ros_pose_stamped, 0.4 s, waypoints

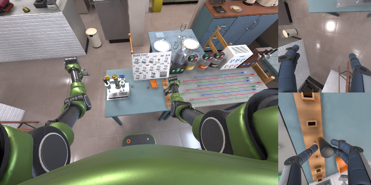R 552 -350 850, 1 28 -96, -1 96 28, 33, tips 0 -26 145, 12 24 147, -12 24 146. L 688 442 1045, 45 16 -88, -89 4 -45, 126, tips 0 75 145, 12 -74 147, -12 -74 147. Base. Head -6 63. Camera 98 -6 1816, 45 -5 -89, -10 -99 0
right_pose: {position: {x: 0.5524, y: -0.3496, z: 0.8500}, orientation: {x: -0.005, y: 0.990, z: 0.140, w: 0.004}}
right_gripper: {position: 0.0331}
right_thumb: {thumb_x: 0.0000, thumb_y: -0.0262, thumb_z: 0.1450}
right_index: {index_x: 0.0115, index_y: 0.0241, index_z: 0.1467}
right_middle: {middle_x: -0.0115, middle_y: 0.0239, middle_z: 0.1464}
left_pose: {position: {x: 0.6883, y: 0.4419, z: 1.0446}, orientation: {x: -0.685, y: 0.685, z: -0.104, w: 0.223}}
left_gripper: {position: 0.1261}
left_thumb: {thumb_x: 0.0000, thumb_y: 0.0752, thumb_z: 0.1454}
left_index: {index_x: 0.0115, index_y: -0.0741, index_z: 0.1465}
left_middle: {middle_x: -0.0115, middle_y: -0.0741, middle_z: 0.1465}
base: {forward: 0.0000, left: 0.0000, turn_left: 0.000}
head: {pan: -0.101, tilt: 1.100}

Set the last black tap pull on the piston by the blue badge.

right_pose: {position: {x: 0.5524, y: -0.3495, z: 0.8500}, orientation: {x: -0.005, y: 0.990, z: 0.140, w: 0.004}}
right_gripper: {position: 0.0199}
right_thumb: {thumb_x: 0.0000, thumb_y: -0.0199, thumb_z: 0.1450}
right_index: {index_x: 0.0115, index_y: 0.0163, index_z: 0.1467}
right_middle: {middle_x: -0.0115, middle_y: 0.0161, middle_z: 0.1464}
left_pose: {position: {x: 0.6884, y: 0.4422, z: 1.0444}, orientation: {x: -0.685, y: 0.685, z: -0.104, w: 0.223}}
head: {pan: -0.104, tilt: 1.100}
